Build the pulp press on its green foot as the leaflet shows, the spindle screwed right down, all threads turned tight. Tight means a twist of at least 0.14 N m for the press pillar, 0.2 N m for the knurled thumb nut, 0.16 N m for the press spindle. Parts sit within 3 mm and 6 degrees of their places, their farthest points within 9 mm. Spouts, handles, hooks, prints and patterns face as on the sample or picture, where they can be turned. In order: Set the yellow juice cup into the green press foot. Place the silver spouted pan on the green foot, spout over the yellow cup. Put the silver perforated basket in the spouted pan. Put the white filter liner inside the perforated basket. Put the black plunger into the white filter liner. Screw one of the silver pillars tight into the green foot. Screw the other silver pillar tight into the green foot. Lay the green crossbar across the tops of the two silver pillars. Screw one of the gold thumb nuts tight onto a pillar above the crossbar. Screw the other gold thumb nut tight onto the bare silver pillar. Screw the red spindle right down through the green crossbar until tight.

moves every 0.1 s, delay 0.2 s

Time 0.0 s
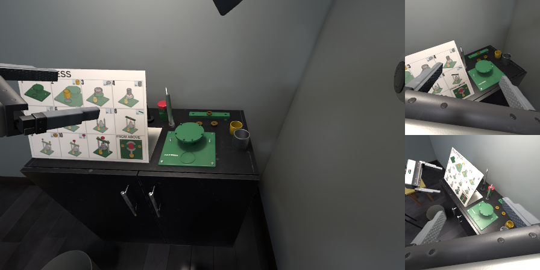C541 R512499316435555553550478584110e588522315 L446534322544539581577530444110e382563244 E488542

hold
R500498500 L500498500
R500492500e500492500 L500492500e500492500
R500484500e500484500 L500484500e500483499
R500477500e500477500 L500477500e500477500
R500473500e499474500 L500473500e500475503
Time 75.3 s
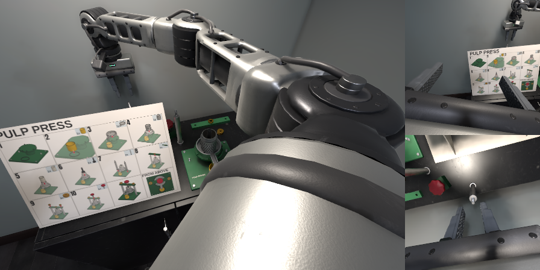C547 R433585383500600499404500471031e497531350 L399533258474539588594530514110e410561157 E443547

R499509501
R499517501501500500500
R499519501
R500516501
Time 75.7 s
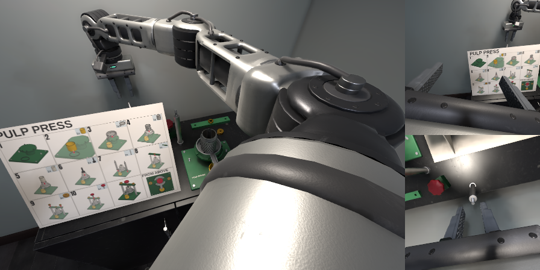C547 R433586383500600500404500471031e497531350 L399533258474539588594530514110e410561157 E443547

R500514500
R500510500
R500505500
hold
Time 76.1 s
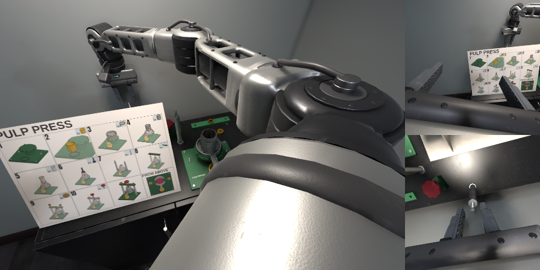C547 R433594383500600500404500471031e497535350 L399533258474539588594530514110e410561157 E443547

hold
R500500500500500500469
hold
hold
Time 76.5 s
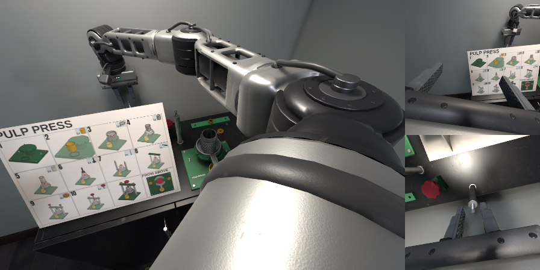C547 R433595383500600500404500471030e496535350 L399533258474539588594530514110e410561157 E443547

hold
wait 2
R500489500
R502477499500498500500
R510464496500491501500
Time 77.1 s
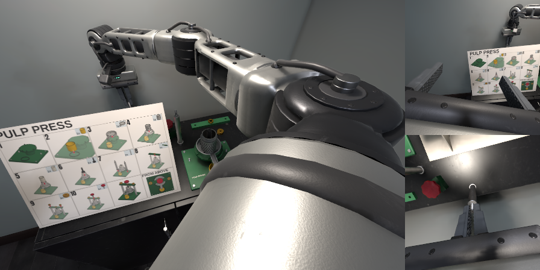C547 R433595383500600501404500471007e496535350 L399533258474539588594530514110e410561157 E443547

R519457492500485501500
R529456488500483500500
R535461483500482500500
R540468479499481500500
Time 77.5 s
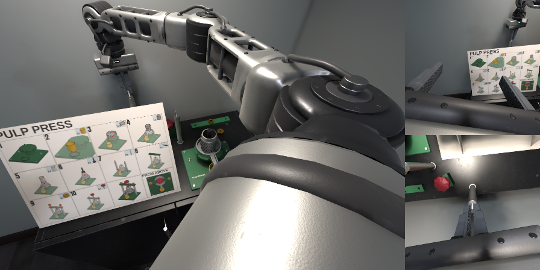C547 R437581382499600501408500460007e504530353 L399533258474539588594530514110e410561157 E443547

R544473476499481499500
R545476475500481499500
R545478474499481500500
R546480474499481500500
